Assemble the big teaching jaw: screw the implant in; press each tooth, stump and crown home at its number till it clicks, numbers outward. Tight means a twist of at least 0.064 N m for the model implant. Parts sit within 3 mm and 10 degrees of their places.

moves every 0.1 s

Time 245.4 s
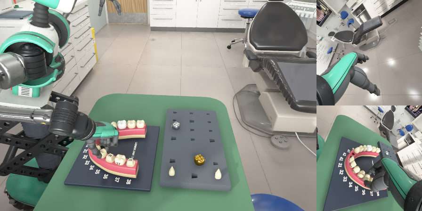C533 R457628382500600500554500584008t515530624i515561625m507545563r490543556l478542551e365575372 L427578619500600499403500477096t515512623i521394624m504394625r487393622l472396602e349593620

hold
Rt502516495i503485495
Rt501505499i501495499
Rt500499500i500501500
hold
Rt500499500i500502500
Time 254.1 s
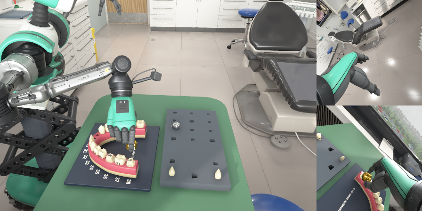C533 R478617379501600500507500400013t515528624i517566626m506545562r490543556l478541551e398577369 L427578619500600499403500477096t515512623i521394624m504394625r487393622l472396602e349592620

R478501499500519501500t504520494e497495500
R479502499500518501500e495487500
R479502500500518501500e495480501
R479503499500519500500e495479502
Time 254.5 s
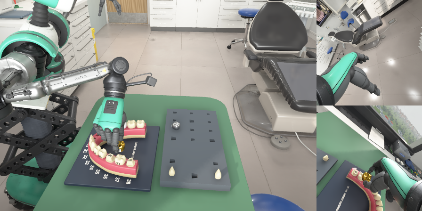C533 R471618379500600500484500401013t516528624i517566626m506545562r490543556l478541551e396572369 L427578619500600499403500477096t515512623i521394624m504394625r487393622l472396602e349592620

R480506499500519500500e495482502
R485509499500515500500e497486502
R492513500500509501500e502489502
R497510500501504501500e502495501
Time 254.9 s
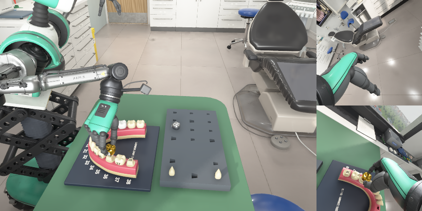C533 R463622379500600499461499408013t516528624i517566626m506545562r490543556l478541551e395566370 L427578619500600499403500477096t515512623i521394624m504394625r487393622l472396602e349592620

R499505500
hold
hold
R499502500
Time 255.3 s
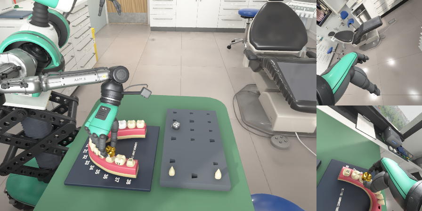C533 R463623379500600500460500408013t516528624i517566626m506545562r490543556l478541551e395566370 L427578619500600499403500477096t515512623i521394624m504394625r487393622l472396602e349592620

R498505501500499500500e499495501
R499506501e500493501
R499505500e502494502
R500505500e501496501
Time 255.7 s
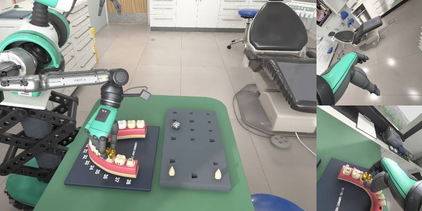C533 R462626379500600500460500408013t516528624i517566626m506545562r490543556l478541551e395564370 L427578619500600499403500477096t515512623i521394624m504394625r487393622l472396602e349592620

R500505500e501496501
hold
hold
hold
